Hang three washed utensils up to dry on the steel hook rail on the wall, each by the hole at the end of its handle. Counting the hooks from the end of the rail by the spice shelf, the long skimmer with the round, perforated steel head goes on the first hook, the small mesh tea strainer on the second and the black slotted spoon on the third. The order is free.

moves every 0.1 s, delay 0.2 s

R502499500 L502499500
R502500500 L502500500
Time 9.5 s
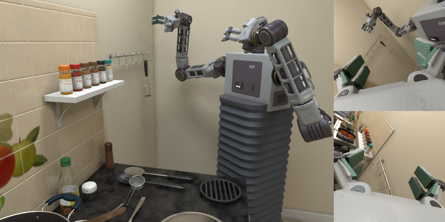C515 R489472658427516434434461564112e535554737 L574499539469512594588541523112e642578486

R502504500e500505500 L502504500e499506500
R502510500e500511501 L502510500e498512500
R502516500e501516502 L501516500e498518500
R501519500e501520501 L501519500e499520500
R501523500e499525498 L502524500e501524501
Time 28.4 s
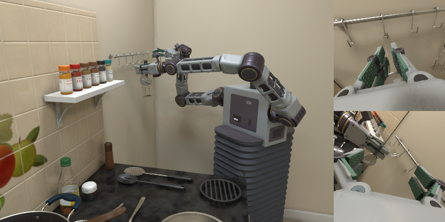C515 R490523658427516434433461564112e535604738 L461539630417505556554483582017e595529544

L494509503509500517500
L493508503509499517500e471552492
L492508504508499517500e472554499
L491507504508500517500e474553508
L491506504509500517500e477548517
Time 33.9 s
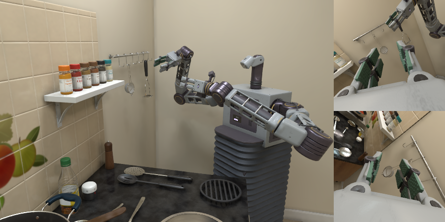C515 R491534640427530439435443551046e533595737 L529549574442495582578527557046e640593477

R504516474510498501500e477500475 L523499479497504501500
R504519468513497502500e472502467 L527500474497504501500
R505521464515497502500 L531499471496505501500
R507523460516496502500 L536498467496506501500
R507527454518495501500 L542498462495507501500e540500500
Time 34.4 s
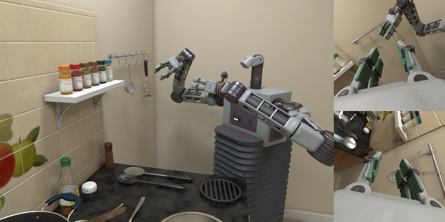C515 R492545624428541444435432534046e523593725 L543549562449499586581532548046e654597475

R507531449520495501500 L546499459494508501500e542495502
R507532447521494501500 L547499458494508501500e543492504
R507531450520493501500 L546499459495508501500
R507529455518493500500 L541499464495508501500
R506526459516493500500e492488464 L535498470496507501500
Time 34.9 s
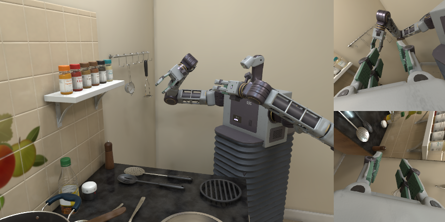C515 R495562597432558455435424500046e510591697 L568549540461507592586538533046e678593477

R505529456517492499500 L527498477497505500500
R505531452518491499500 L519498484498504500500
R506535450519490498500 L510500490
R505536451519489498500 L503500496499501500500
R505537453518488497500
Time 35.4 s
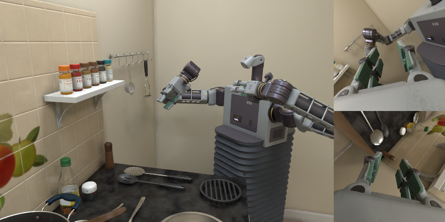C515 R498579571439573468436431465046e507586673 L581549529469511594588541524046e689588480

R506539455517488496500e506490460
R506541457517488496500e508479464 L500498502e495505498
R505542458517487495500e511487461 Le495504499
R505544460516487494500
R505546461515487494500
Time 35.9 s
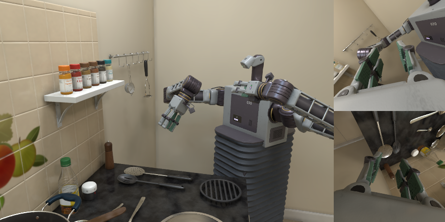C515 R501602546450585484445454430046e510579650 L581549529469512594588541523046e688589480

R504545463514487493500
R504544465513487493500
R504540469512487493500
R504535472510489494500
R504531475508490494500
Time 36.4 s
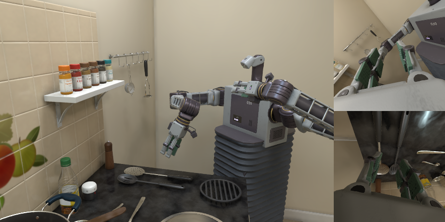C515 R503626525462593499460483410046e521584626 L580549528469512594588541523046e688589480

R504528478507491494500
R503524481506493495500
R502517487503495496500
R502510493501496497500
hold
